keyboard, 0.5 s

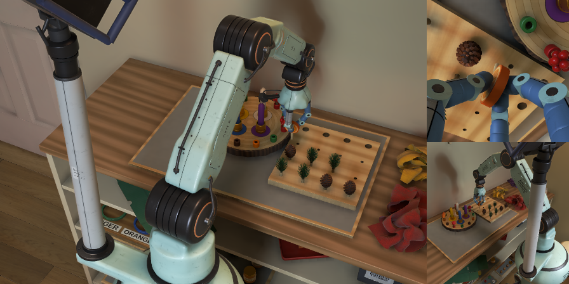R 188 1126 1282, 0 100 1, 42 -1 91, 5, tips 0 -14 146, 6 6 144, -6 6 144. Base. Camera 1258, -3 68 73, 100 4 0

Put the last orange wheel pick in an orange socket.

> a91 f5 w17 q11 x5
